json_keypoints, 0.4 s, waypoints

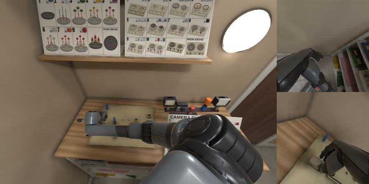R 634 -125 953, -1 4 -100, 73 -69 -4, 19, tips 17 29 124, 25 65 124, 6 64 124, -13 40 66. L 245 303 725, 26 -76 -60, -49 -64 59, 96, tips 17 13 122, 29 -106 123, 6 -107 125, -18 -107 121. Base. Head -40 42. Camera 115 -54 1656, 57 -48 -67, -64 -77 0
{"right": {"points": [635.3, -130.4, 1072.7, 619.3, -112.0, 953.6, 647.9, -138.9, 952.0], "thumb": [16.8, 28.9, 123.8], "index": [25.1, 64.9, 124.4], "middle": [5.6, 64.5, 124.5], "ring": [-13.1, 40.3, 66.4]}, "left": {"points": [214.1, 394.1, 797.0, 216.6, 266.2, 759.5, 274.0, 340.1, 690.8], "thumb": [16.9, 12.7, 121.9], "index": [29.1, -106.0, 123.5], "middle": [5.6, -106.9, 124.6], "ring": [-18.0, -107.0, 121.0]}, "base": [0.0, 0.0, 0.000], "head": [-0.697, 0.732]}

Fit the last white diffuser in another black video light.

{"right": {"points": [635.3, -130.5, 1072.5, 623.1, -115.3, 953.2, 644.3, -135.3, 952.1], "thumb": [16.8, 35.2, 123.8], "index": [25.1, 60.9, 124.4], "middle": [5.6, 59.5, 124.4], "ring": [-13.2, 40.3, 66.5]}, "left": {"points": [214.0, 394.2, 796.9, 216.6, 266.3, 759.4, 273.9, 340.2, 690.8]}, "base": [0.0, 0.0, -0.001]}
